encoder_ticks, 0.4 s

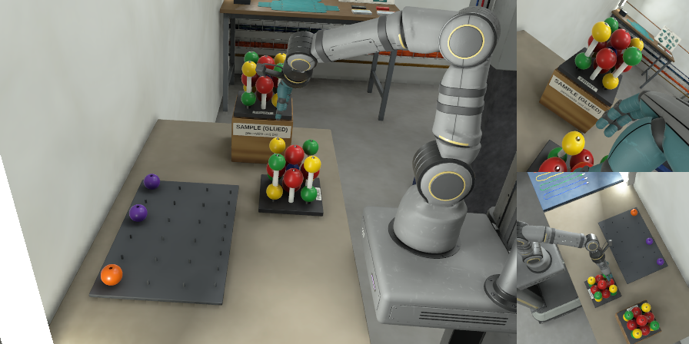R joints 6 -3 -20 115 -42 52 93, 383 -252 270, 17 -2 -98, -8 -100 0, 48, tips 13 9 105, 18 69 105, 3 70 105. Torso joints 571. Base. Camera 396 811 747, 3 -85 -53, -100 -6 4
2116,2009,1822,3356,1573,2644,3109,48,13,9,105,18,69,105,3,70,105,571,0,0,2048

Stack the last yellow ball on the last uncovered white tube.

2113,2005,1825,3356,1574,2652,3110,49,13,8,105,18,69,105,3,70,106,571,0,0,2048
